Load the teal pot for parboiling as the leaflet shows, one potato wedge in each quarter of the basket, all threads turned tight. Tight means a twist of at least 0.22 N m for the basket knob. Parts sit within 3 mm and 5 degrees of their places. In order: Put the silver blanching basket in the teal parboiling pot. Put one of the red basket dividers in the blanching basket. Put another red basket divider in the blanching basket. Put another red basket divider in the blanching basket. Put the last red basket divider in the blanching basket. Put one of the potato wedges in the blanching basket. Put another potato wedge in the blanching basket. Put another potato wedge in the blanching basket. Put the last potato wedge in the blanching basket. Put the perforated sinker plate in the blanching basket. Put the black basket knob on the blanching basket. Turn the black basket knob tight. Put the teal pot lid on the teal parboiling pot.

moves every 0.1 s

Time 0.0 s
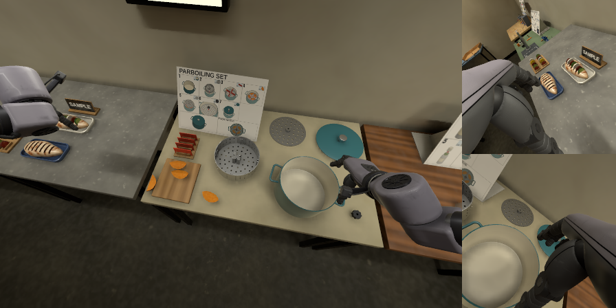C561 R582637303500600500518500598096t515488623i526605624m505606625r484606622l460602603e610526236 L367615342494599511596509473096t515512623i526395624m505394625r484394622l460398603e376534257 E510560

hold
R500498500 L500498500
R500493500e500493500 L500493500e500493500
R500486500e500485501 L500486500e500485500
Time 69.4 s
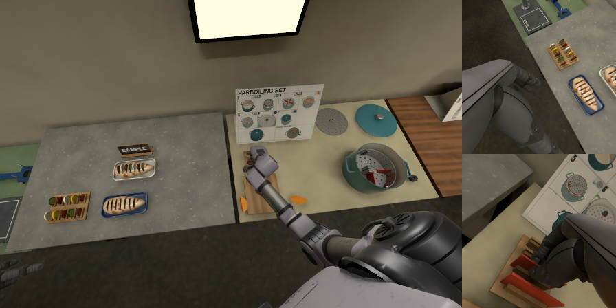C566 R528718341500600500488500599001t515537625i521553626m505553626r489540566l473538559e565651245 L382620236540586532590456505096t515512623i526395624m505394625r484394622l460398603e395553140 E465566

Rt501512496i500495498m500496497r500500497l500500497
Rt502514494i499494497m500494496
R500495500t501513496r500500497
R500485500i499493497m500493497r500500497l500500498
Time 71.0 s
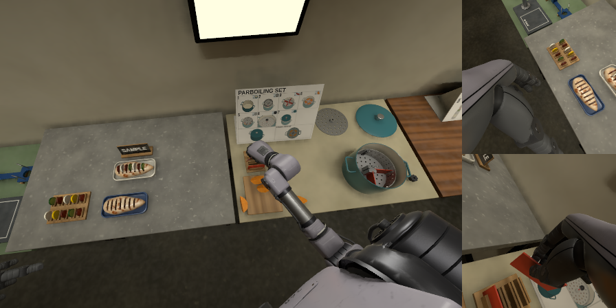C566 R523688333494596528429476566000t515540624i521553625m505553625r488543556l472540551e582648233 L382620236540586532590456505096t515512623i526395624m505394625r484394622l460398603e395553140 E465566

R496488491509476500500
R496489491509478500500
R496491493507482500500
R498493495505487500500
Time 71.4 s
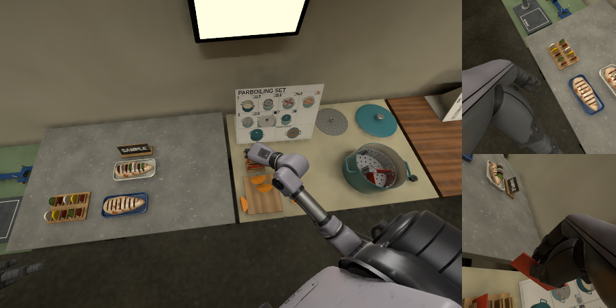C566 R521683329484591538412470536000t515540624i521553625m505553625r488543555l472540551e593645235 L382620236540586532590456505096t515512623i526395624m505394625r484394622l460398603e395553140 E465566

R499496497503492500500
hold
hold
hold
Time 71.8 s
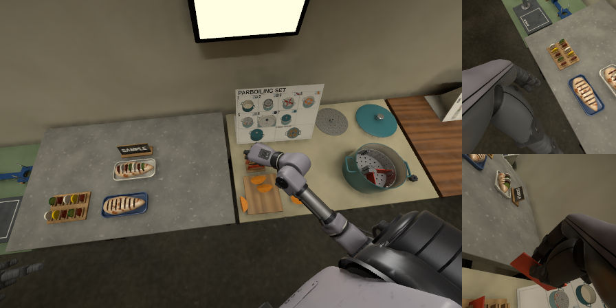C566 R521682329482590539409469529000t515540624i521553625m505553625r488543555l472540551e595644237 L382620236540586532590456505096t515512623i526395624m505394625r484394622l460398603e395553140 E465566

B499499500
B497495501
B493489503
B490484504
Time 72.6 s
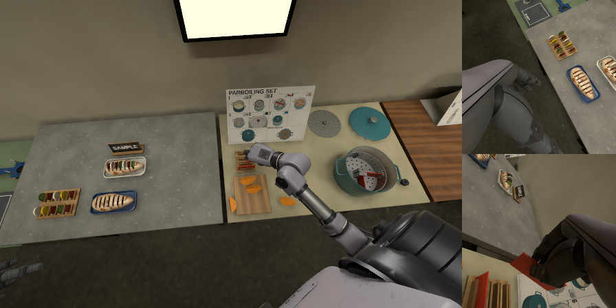C566 R523683328481590539409469528000t515540624i521553625m505553625r488543555l472540551e596645237 L385621235540586532590456506096t515512623i526395624m505394625r484394622l460398603e396554139 E465566

B474458511
B472455512
B470452512
B468448513
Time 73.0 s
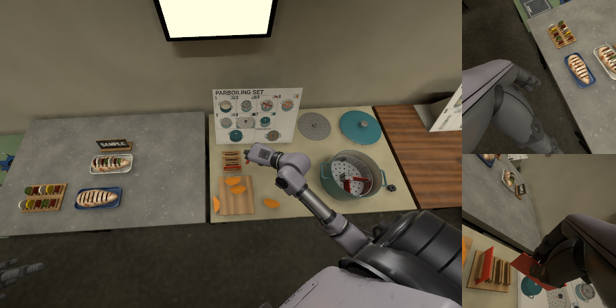C566 R522683328481590538409469527000t515540624i521553625m505553625r488543555l472540551e596645238 L386621232539586533590456508096t515512623i526395624m505394625r484394622l460398603e398554137 E465566

B466444514
Rt502513495 B464442514
B463440515
B463440515
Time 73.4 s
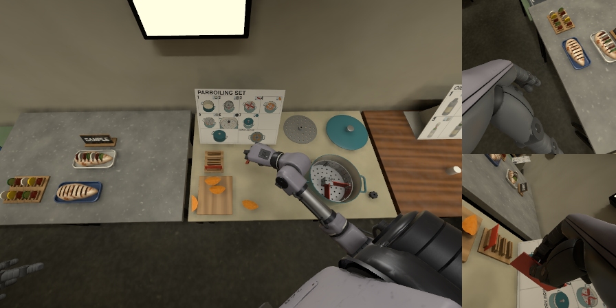C566 R526686325481590538409469527000t515540624i521553625m505553625r488543555l472540551e599648235 L390624229539586533590456507096t515512623i526395624m505394625r484394622l460398603e401557134 E465566

B463439516
B462438516
B462437516
B462438515
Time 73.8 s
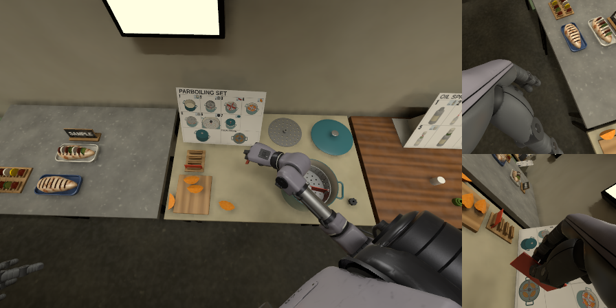C566 R524684329481590538409469528000t515540624i521553625m505553625r488543555l472540551e596647237 L387622235540586532590456506096t515512623i526395624m505394625r484394622l460398603e396555139 E465566

B462439515
B463441515
B465442515
B467446514
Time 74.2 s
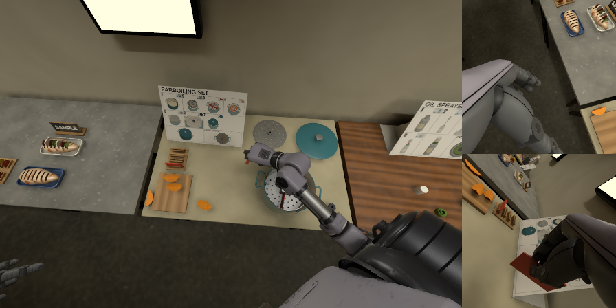C566 R521684327481590538409469527000t515540624i521553625m505553625r488543555l472540551e594646235 L385622232540586533590456507096t515512623i526395624m505394625r484394622l460398603e395555136 E465566

B469449513
B471453512
B472456511
B475460510
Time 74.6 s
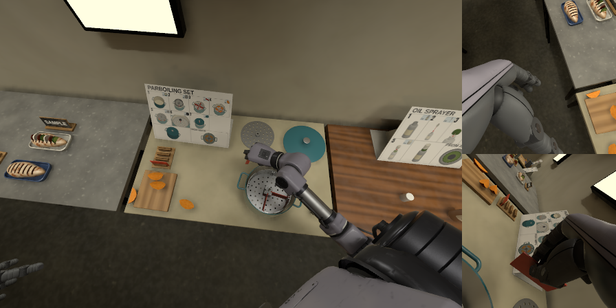C566 R523683328481590538409469527000t515540624i521553625m505553625r488543555l472540551e597646237 L386621233540586533590456507096t515512623i526395624m505394625r484394622l460398603e398554137 E465566

B478465509
B481470507
B484474506
B488480505
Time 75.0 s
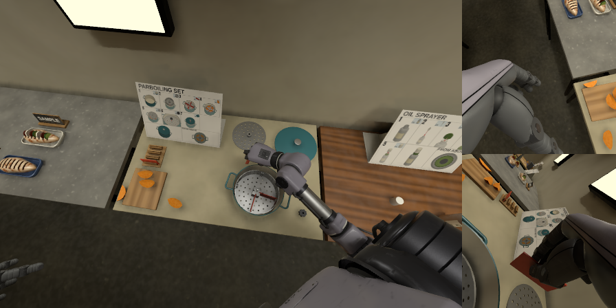C566 R521682328482590539409469529000t515540624i521553625m505553625r488543555l472540551e595645236 L383620235540586532590456505096t515512623i526395624m505394625r484394622l460398603e394553139 E465566

B491485504
B494491502
hold
hold
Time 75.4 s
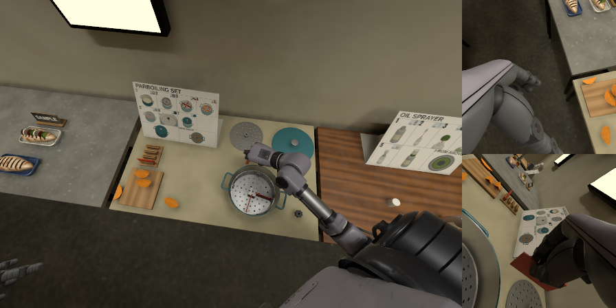C565 R521688325482590539410469530000t515540624i521553625m505553625r488543555l472540551e594650232 L381626235541586531590456504096t515512623i526395624m505394625r484394622l460398603e392558138 E465566

hold
hold
hold
R504500491494500497500
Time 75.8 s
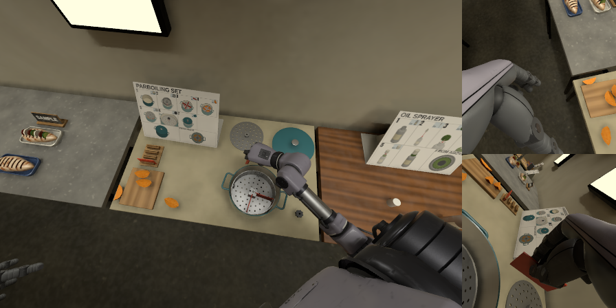C565 R521688324483591538410470531000t515540624i521553625m505553625r488543555l472540551e594650232 L381625235541586531590456504096t515512623i526395624m505394625r484394622l460398603e392558138 E465566

R508500481488500494500
R512501472482500491500
R514504467479500490500
R514512469480500490500
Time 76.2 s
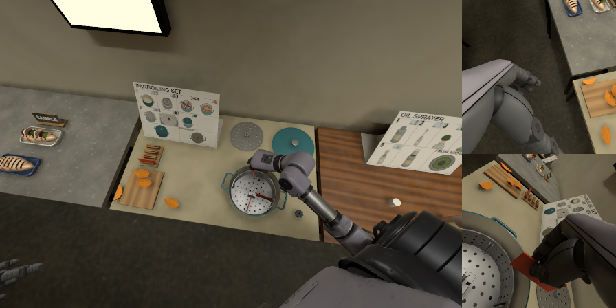C565 R527689311495599513407490536000t515540624i521553625m505553625r488543555l472540551e597649231 L381625235541586531590456504096t515512623i526395624m505394625r484394622l460398603e392558138 E465566

R512522474483500492500
R506530485490500496500
R502534495496500498500
R500531499
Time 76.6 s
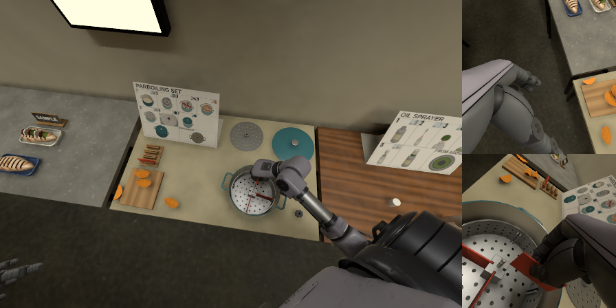C565 R529702305500600500407500537000t515540624i521553625m505553625r488543555l472540551e594650229 L381625235541586531590456504096t515512623i526395624m505394625r484394622l460398603e392558138 E465566

R499525500
R500514500
hold
hold
hold
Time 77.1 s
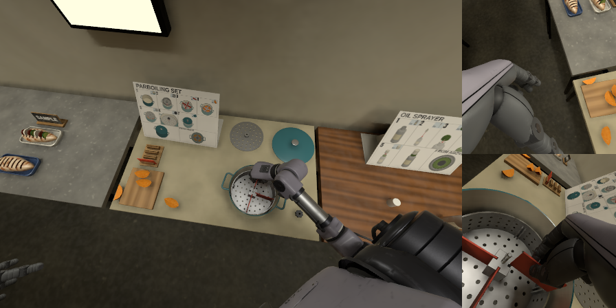C565 R529707305500600500407500537000t515540624i521553625m505553625r488543555l472540551e592651229 L381626234541586531590456504096t515512623i526395624m505394625r484394622l460398603e392558138 E465566

hold
R500500500501498501500
R500501500501496502500t501512496m500493496
R501501500501495502500
R501501500501495502500
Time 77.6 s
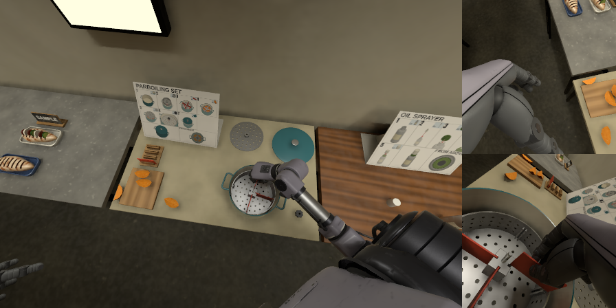C565 R529707305498600502405498532000t515540624i521553625m505552625r488543555l472540551e594650230 L381625235541586531590456504096t515512623i526395624m505394625r484394622l460398603e392558138 E465566

R500502499501497502500
R500503500
R500504500
R500505500
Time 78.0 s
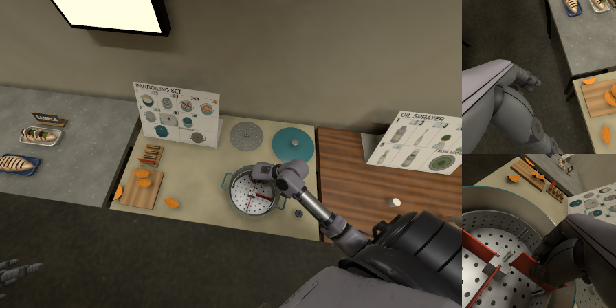C565 R529709305496600502405496530000t515540624i521553625m505552625r488543555l472540551e595650230 L381625235541586531590456504096t515512623i526395624m505394625r484394622l460398603e392558138 E465566

R500505500
R500505500
R500506500
R500506500
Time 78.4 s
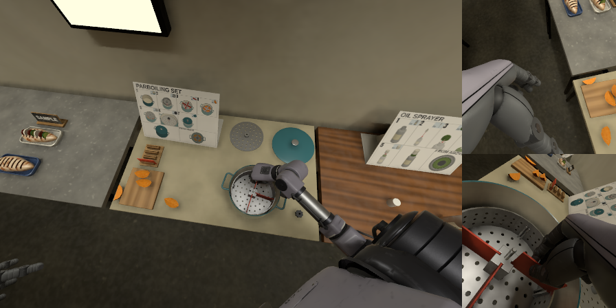C565 R529711305496600502405496530000t515540624i521553625m505552625r488543555l472540551e594650230 L381626235541586531590456504096t515512623i526395624m505394625r484394622l460398603e392558138 E465566

R500506500
R500505500
R500506500
R500506500
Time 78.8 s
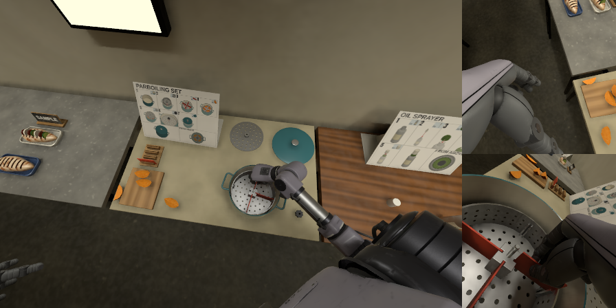C565 R529714305497600502405496530000t515540624i521553625m505552625r488543555l472540551e593650230 L381625235541586531590456504096t515512623i526395624m505394625r484394622l460398603e392558138 E465566

R500505500
R500505500
R500506500
R500506500
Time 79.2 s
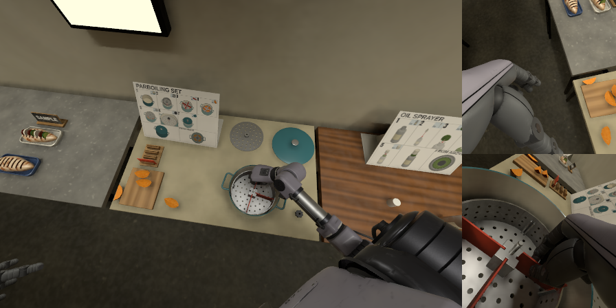C565 R529716305496600502405496530000t515540624i521553625m505552625r488543555l472540551e592651230 L381625235541586531590456504096t515512623i526395624m505394625r484394622l460398603e392558138 E465566

R500505500
R500505500
R500506500
R500506500
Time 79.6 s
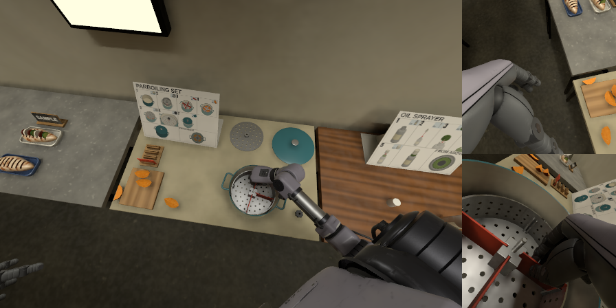C565 R529719305496600502405496530000t515540624i521553625m505552625r488543555l472540551e591651230 L381625235541586531590456504096t515512623i526395624m505394625r484394622l460398603e392558138 E465566

R500505500
R500506500
R500505500
R500504500
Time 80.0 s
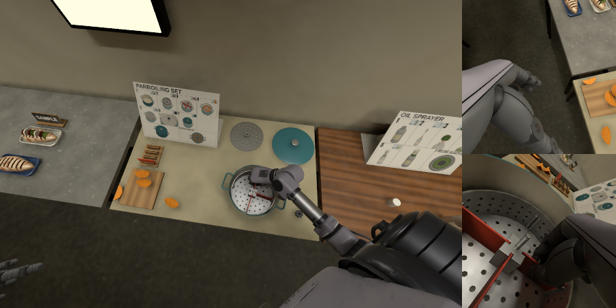C565 R529721305496600502405496530000t515540624i521553625m505552625r488543555l472540551e590651230 L381625235541586531590456504096t515512623i526395624m505394625r484394622l460398603e392558138 E465566

R500503500
R500502500
R500503499
hold
R500500500
hold
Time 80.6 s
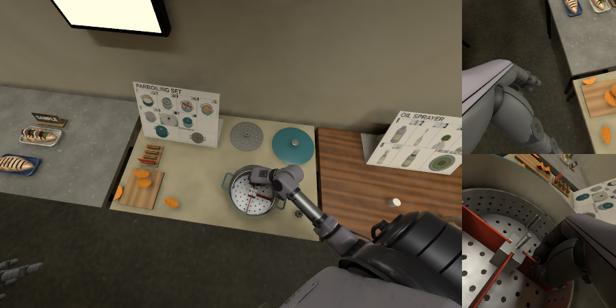C565 R529722305496600502405496530000t515540624i521553625m505552625r488543555l472540551e590652230 L381626234541586531590456504096t515512623i526395624m505394625r484394622l460398603e392558138 E465566

Rt502513495m500495497
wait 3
Rt501509497i500495498m500496498
Rt500503499i500499499m500499499
R500500499t500499500i500501500m500501500
hold
Rt500499500m500501500
Rt500499500i500501500
Rt500497500i500503500m500503500
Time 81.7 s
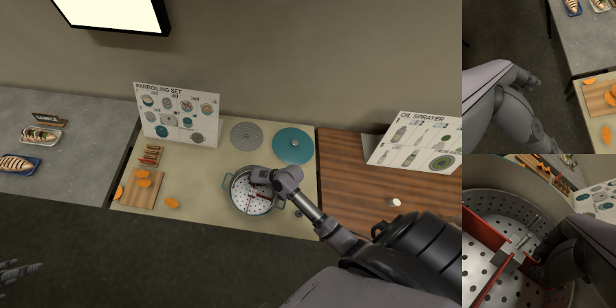C565 R529721305496600502405496530002t515538624i521555625m505554625r488543555l472540551e590652230 L381625235541586531590456504096t515512623i526395624m505394625r484394622l460398603e392558138 E465566

Rt500494500i501506500m500506500r500499503l500499503
Rt500495500r500498506l501498505
Rt500498500m500504500r500497507l501498506
Rr500499506l500499505
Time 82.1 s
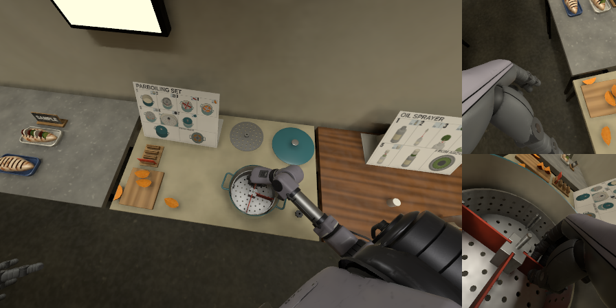C565 R529722305496600502405496530013t515532624i522561625m505560625r489540561l473538555e590652230 L381625235541586531590456504096t515512623i526395624m505394625r484394622l460398603e392558138 E465566

Rr500500504l500500504
R500497500r500500503l500500502
R500487500t500499500
R500475500
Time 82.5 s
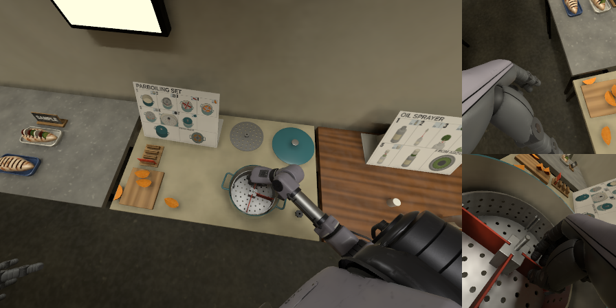C565 R529719305496600502405496530013t515533624i522561625m505561625r489540566l473538559e591651230 L381625234541586531590456504096t515512623i526395624m505394625r484394622l460398603e392558138 E465566

R500466501
R500461501
R500459502501498500500
R499461505503495500500
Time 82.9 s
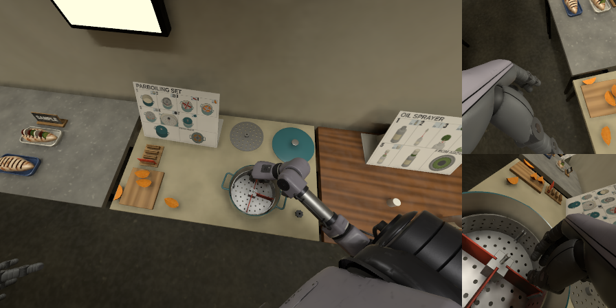C565 R529703305497600503404496529014t515532624i522561625m505561625r489540566l473538559e597649231 L381625234541586531590456504096t515512623i526395624m505394625r484394622l460398603e392559138 E465566

R496472513508488500500
R494485520512482500500l500500501
R494493523514480500500
R495496524515480500500
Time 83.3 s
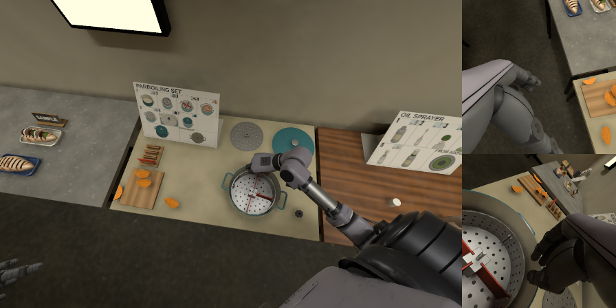C565 R527695313495598519400494505014t515532624i522561625m505561625r489540566l473538560e600648240 L381625235541586531590456504096t515512623i526395624m505394625r484394622l460398603e392558138 E465566

R495497523515480500500
R495497523514480499500
R495497522513482499500
R496497519512484500500
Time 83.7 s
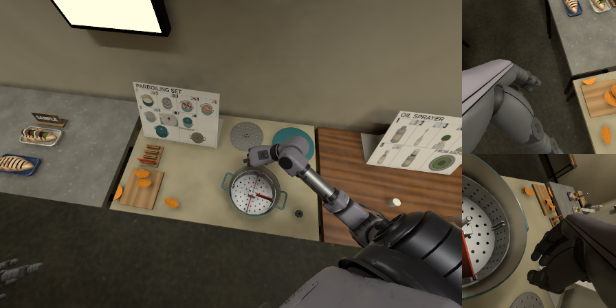C565 R525693324488592536403497475014t515532624i522561625m505561625r489540566l473538560e599648249 L381625235541586531590456504096t515512623i526395624m505394625r484394622l460398603e392558138 E465566

R497498514509487500500
R499499510506492500500
R499499505503496500500
hold
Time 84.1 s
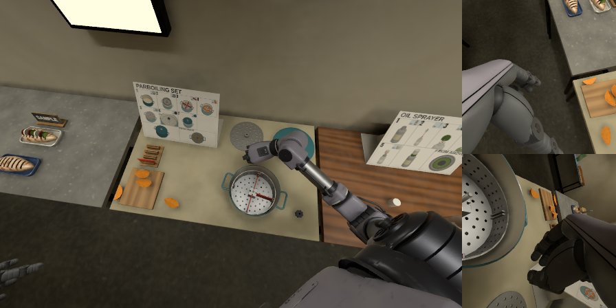C565 R524692329483588543408501462014t515532624i522561625m505561625r489540566l473538560e598647253 L381626235541586531590456504096t515512623i526395624m505394625r484394622l460398603e392558138 E465566

hold
hold
B501499503
B505498511
B510497523
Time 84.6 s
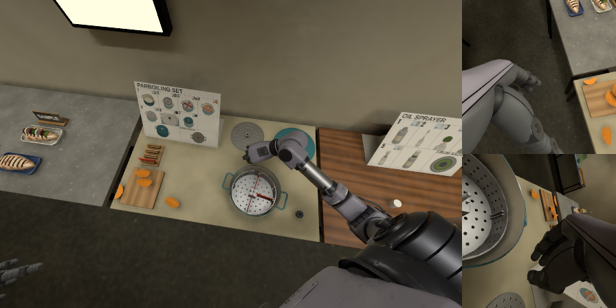C565 R523692329482588543408501461014t515532624i522561625m505561625r489540566l473538560e598647254 L381626234541586531590456504096t515512623i526395624m505394625r484394622l460398603e393558138 E465566

B515495535
B520493546
B524492554
B527491562
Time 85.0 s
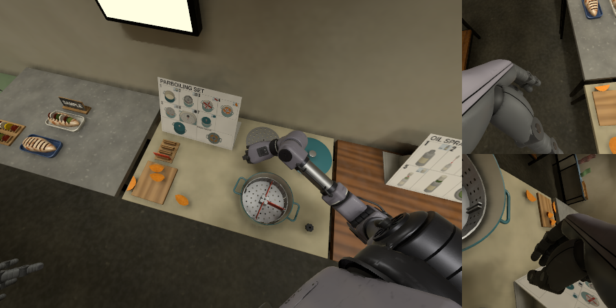C566 R522688333481588543409501458014t515532624i522561625m505561625r489540566l473538560e600643260 L383622233539586533589456508096t515512623i526395624m505394625r484394622l460398603e399555136 E465566

B530491569
B532491573
B534490578
B534489580
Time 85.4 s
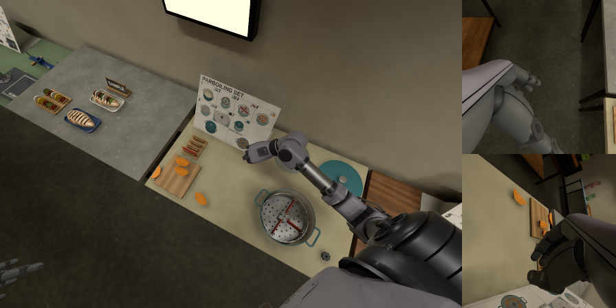C567 R518689331481588543410501457014t515532624i522561625m505561625r489540566l473538560e597644259 L380622230539586533589456508096t515512623i526395624m505394625r484394622l460398603e396556134 E465566

B533490578
B533490575
B532490572
B529491567
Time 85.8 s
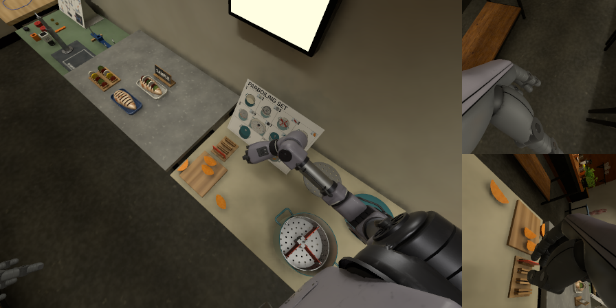C566 R520690335480588542410501457014t515532624i522561625m505561625r489540566l473538560e599645263 L383623233539586534589456509096t515512623i526395624m505394625r484394622l460398603e400556137 E465566

B525492558
B521493549
B517494540
B513496530
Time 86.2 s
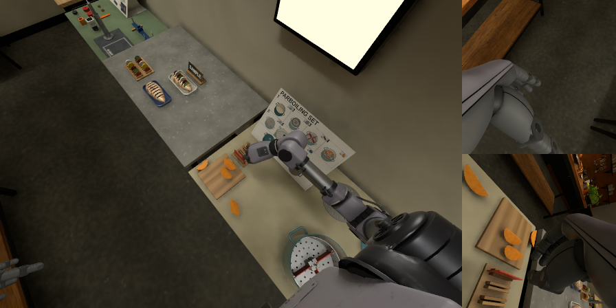C566 R521688331481588543409501458014t515532624i522561625m505561625r489540566l473538560e599644258 L382622231540586533589456507096t515512623i526395624m505394625r484394622l460398603e397555135 E465566

B508497519
hold
hold
hold
